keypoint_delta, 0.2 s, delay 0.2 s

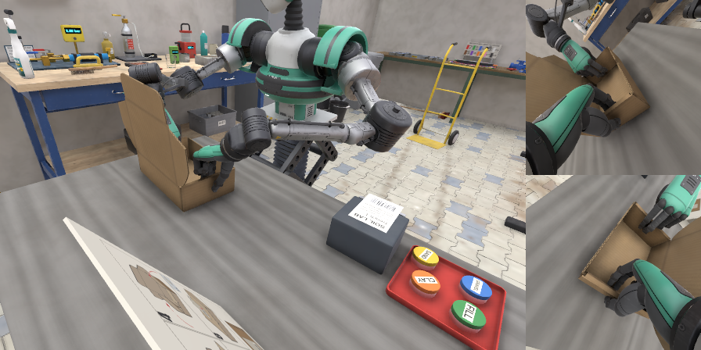R -254 366 734, -22 95 23, 67 32 -67, 20, tips 15 30 124, 23 65 125, 5 65 125, -10 40 64, -22 39 57. L -99 365 580, -18 98 -1, 70 13 -71, 4, tips 14 -38 124, 23 -56 125, 6 -57 125, -10 -42 56, -22 -42 51. Base. Camera 409, 3 49 87, 100 -7 0

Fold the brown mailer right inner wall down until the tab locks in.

R483490524533520453527501458t500503500i500497500m500497500r500500496l500501496 L499507500499500504505501498t503480492i498510496m499509496r500499499l501501501 B500500500
